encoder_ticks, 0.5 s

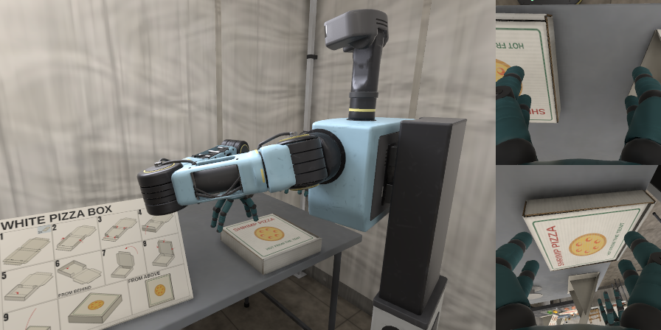R joints 71 77 -78 114 108 -73 -135, 404 -242 175, -7 45 -89, -97 20 17, 98, tips 19 -57 131, 19 57 131, -19 57 131, -19 -57 131. L joints 73 47 -78 126 80 -95 -25, 366 126 174, 0 -1 -100, 21 98 -1, 112, tips 19 66 132, 19 -66 131, -19 -66 131, -19 66 131. Torso joints 736. Base. Camera -233 710 548, 67 -71 -23, -73 -68 1
2856,2925,1156,3341,3275,1213,517,98,19,-57,131,19,57,131,-19,57,131,-19,-57,131,2875,2585,1159,3484,2957,962,1767,112,19,66,132,19,-66,131,-19,-66,131,-19,66,131,736,0,0,2048

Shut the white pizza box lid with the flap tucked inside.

done
